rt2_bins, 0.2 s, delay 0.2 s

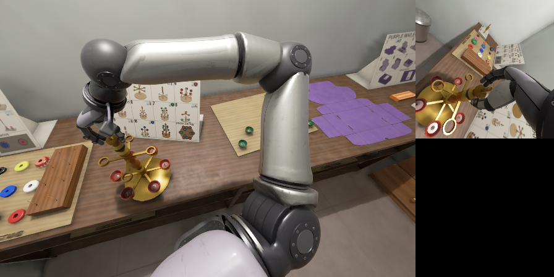R 412 65 275, 0 -1 -100, 52 86 -1, 37, tips 12 14 104, 20 64 105, 6 64 105, -8 34 55. Base. Head -31 54. Camera 113 -39 557, 51 -30 -81, -51 -86 0

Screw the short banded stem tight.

0 128 128 128 128 128 172 184 128 130 128 128 125 128 128 125 128 128 128 128 128 128 128 128 128
